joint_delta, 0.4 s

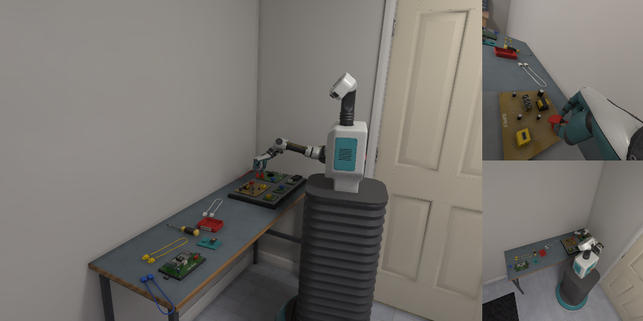R joints 12 51 92 87 -59 -31, 504 -385 121, 16 31 -94, 84 45 29, 7, tips 15 32 124, 15 61 125, 7 45 63, -10 42 56, -22 42 51. Torso joints 375. Base. Camera 13 1653 888, 27 -91 -31, -96 -28 1

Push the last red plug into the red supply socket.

R552483472506434319493t502515495i502486495m500500500r500500500l500500500 B500500500
